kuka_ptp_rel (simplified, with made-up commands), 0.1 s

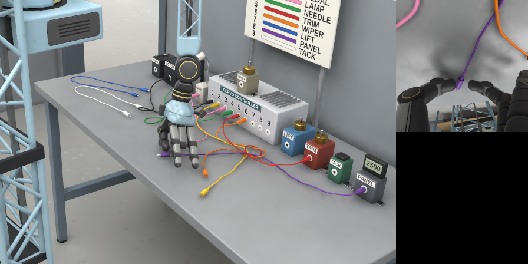R joints -3 74 -9 113 -136 -12 -116, 463 -51 16, -27 0 -96, -31 -95 9, 24, tips 0 -25 158, 30 123 158, 0 23 160, -30 124 157. Torso joints 805. Camera -596 -1159 866, 65 61 -45, 70 -72 4

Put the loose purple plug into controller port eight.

PTP_REL {A1 -0.06, A2 0.50, A3 -0.01, A4 -0.46, A5 0.03, A6 -0.06, A7 0.05}
GRIP(24.0)
